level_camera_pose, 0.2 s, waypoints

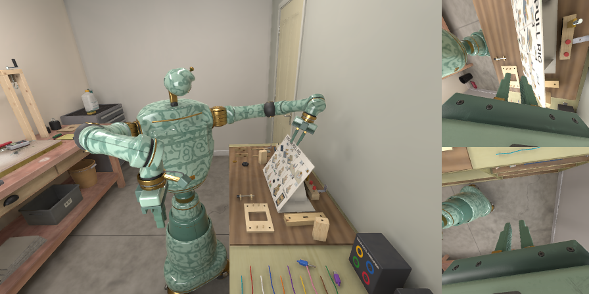R -184 412 435, 0 100 0, 8 0 -100, 17. L 360 426 967, -39 92 0, 84 35 -42, 21. Base. Camera 765, -2 41 91, 100 5 0
R454603359500600500508500400017 L590606492461592500584535458021 B500500500

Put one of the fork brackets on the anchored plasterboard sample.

L599611494456590500589544487021
